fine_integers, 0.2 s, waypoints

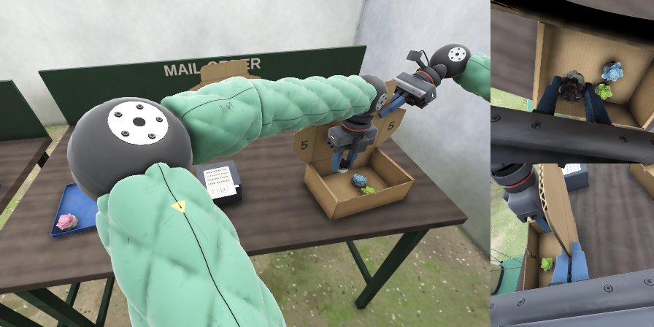R 848 -159 1032, -9 81 -57, 100 9 -3, 2. L 760 -11 939, 0 1 -100, 9 -100 -1, 34. Base. Camera 313 349 1416, 73 -14 -67, -22 -98 -3
84794,-15857,103201,-15634,-16864,-7844,217,75984,-1141,93930,-31285,-1414,58,3427,0,0,0

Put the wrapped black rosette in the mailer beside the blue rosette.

84789,-15888,103122,-15649,-16894,-7825,0,76495,-3588,88675,-31398,-1453,-45,3293,-3,-3,-3
